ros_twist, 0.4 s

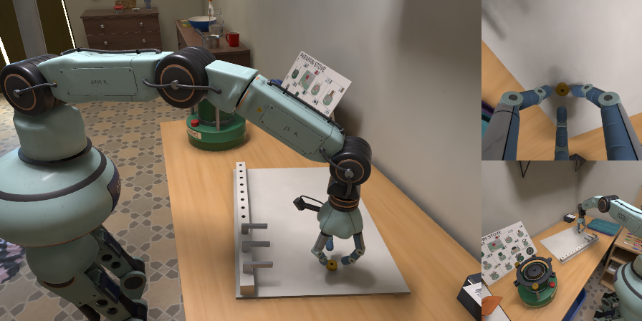R 576 -376 53, 0 0 -100, 95 30 0, 37, tips 0 -26 146, 23 13 147, -23 13 147. Base. Camera 239 -846 644, 21 82 -53, 97 -26 -1

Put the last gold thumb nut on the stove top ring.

twist: {linear: {x: 0.002, y: 0.000, z: -0.066}, angular: {x: -0.02, y: 0.00, z: 0.00}}
gripper: {position: 0.037}
thumb: {thumb_x: 0.000, thumb_y: 0.000, thumb_z: 0.000}
index: {index_x: 0.000, index_y: 0.000, index_z: 0.000}
middle: {middle_x: 0.000, middle_y: 0.000, middle_z: 0.000}
cmd_vel: {linear: {x: 0.000, y: 0.000}, angular: {z: 0.000}}
